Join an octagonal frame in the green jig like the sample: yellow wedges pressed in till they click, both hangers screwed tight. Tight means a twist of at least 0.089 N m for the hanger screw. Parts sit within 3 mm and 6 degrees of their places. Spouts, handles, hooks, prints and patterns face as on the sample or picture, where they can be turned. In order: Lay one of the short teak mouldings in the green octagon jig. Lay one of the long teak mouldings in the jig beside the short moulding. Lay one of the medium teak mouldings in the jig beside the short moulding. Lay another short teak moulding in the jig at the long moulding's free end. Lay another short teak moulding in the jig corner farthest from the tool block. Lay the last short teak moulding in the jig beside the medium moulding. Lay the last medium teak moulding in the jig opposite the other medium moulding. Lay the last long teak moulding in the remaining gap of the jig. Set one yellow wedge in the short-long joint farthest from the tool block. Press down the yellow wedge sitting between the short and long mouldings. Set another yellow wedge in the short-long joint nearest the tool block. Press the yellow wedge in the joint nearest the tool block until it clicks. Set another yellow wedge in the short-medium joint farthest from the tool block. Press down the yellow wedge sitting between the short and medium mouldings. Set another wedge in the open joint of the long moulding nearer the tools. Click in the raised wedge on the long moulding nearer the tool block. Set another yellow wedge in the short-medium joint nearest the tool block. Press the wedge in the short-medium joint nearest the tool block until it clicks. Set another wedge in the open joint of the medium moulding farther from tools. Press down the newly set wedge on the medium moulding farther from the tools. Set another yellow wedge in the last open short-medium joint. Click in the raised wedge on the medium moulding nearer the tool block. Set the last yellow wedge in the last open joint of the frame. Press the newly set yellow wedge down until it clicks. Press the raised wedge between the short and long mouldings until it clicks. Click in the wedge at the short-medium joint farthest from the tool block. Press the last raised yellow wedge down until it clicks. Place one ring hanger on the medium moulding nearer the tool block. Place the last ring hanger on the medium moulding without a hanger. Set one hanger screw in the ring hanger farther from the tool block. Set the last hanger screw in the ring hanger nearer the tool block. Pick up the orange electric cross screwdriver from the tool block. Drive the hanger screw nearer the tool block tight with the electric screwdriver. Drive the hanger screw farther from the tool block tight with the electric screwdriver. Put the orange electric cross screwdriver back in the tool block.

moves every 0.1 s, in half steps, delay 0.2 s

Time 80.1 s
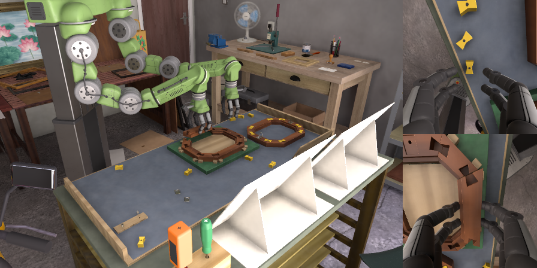C528 R495668589500600499436501576034t518476646i518526646m482526646r482475646e422626574 L535674644500600500534500406046t518531646i518469646m482469646r482531646e458613655

hold
R497498497
L497498497
hold
hold
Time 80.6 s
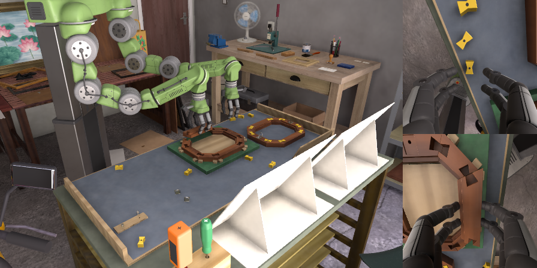C528 R495668589501600500436501576034t518476646i518526646m482526646r482475646e422626573 L535674644500600500534500406046t518531646i518469646m482469646r482531646e458613655

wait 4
R498506499500498500500
R497512497
R497516497500498500500
R499514498
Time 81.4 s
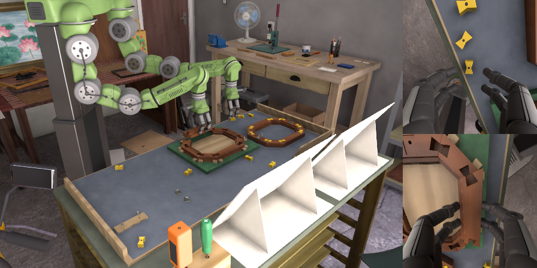C528 R495668589500600499435501576034t518476646i518526646m482526646r482475646e421626573 L535674643500600500534500406046t518531646i518469646m482469646r482531646e458613655

R499514498
R501512496
R500508494
R499506496
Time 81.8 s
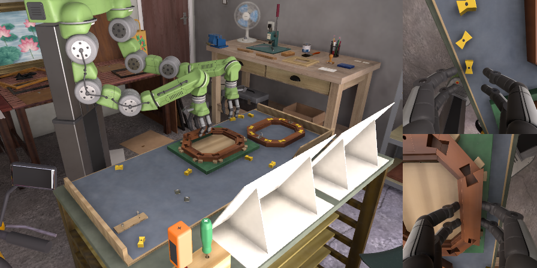C528 R495672589500600499435501576034t518476646i518526646m482526646r482475646e421628573 L535674643500600500534500406046t518531646i518469646m482469646r482531646e458613655

R498506499
R496504501
R496504499
R496506499
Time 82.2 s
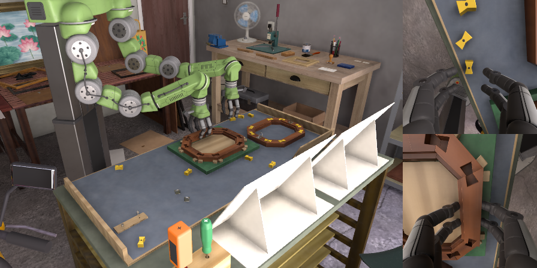C528 R495674588500600499435501576034t518476646i518526646m482526646r482475646e421629573 L535674643500600500534500406046t518531646i518469646m482469646r482531646e458613655

hold
hold
hold
R498500499t500507499i500490498m500490498r500510498 L496506499501502498500t500499500i500501500m500501500r500499500
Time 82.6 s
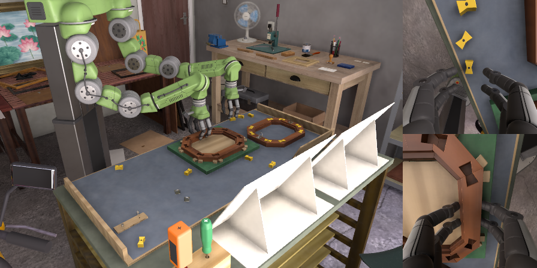C528 R495675588500600499435501576034t518476646i518526646m482526646r482475646e421629573 L535674643500600500534500406046t518531646i518469646m482469646r482531646e458613655

R498502499t500499500i500499500m500499500r500501500 L494514502t500495499i500507499m500507499r500493499
Ri500501500m500501500r500499500 L492516500t500498500i500502500m500502500r500498500
Rt500498500i500501500m500502500r500498500 L496512501t500497499i500505499m500505499r500495499
Rt500498500i500502500m500502500r500498500 L498514499t500500501i500499501m500499501r500501501
